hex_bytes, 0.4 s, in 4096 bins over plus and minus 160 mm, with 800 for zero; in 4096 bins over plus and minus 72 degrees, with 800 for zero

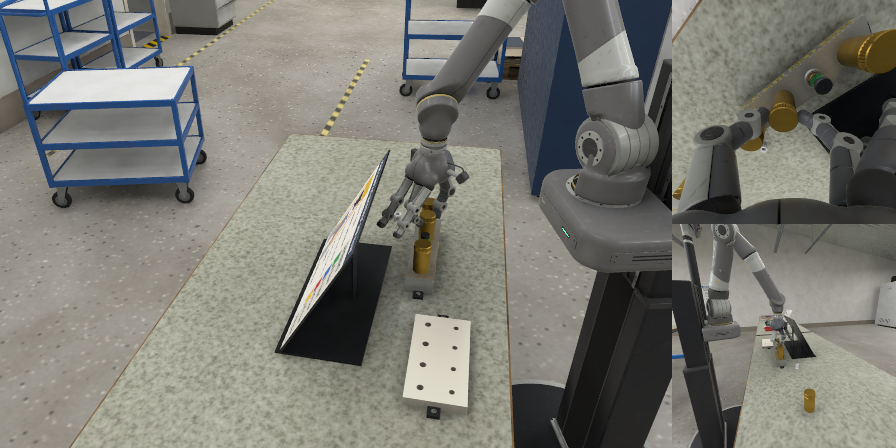R 209 738 1201, 0 100 0, -80 0 -60, 35, tips 0 -31 176, 30 124 157, 0 28 178, -30 120 161. Base. Camera 854, -1 54 84, 100 2 0

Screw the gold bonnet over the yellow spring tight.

7FD80D7F98037FFAE2E0C8008687E08007878588007667C680076A87C800800800
